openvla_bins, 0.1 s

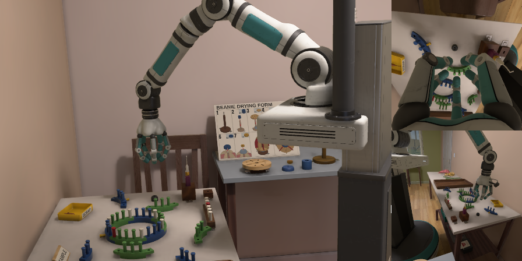R -153 100 1830, 6 98 21, 70 11 -70, 38, tips 0 -27 146, 25 -9 146, 16 22 146, -16 22 146, -25 -8 146. Base. Camera 1339, -5 -97 -22

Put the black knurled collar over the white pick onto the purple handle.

127 145 132 129 126 128 60 128 128 128 128 128 128 128 128 128 128 128 128 128 128 128 128 128 128
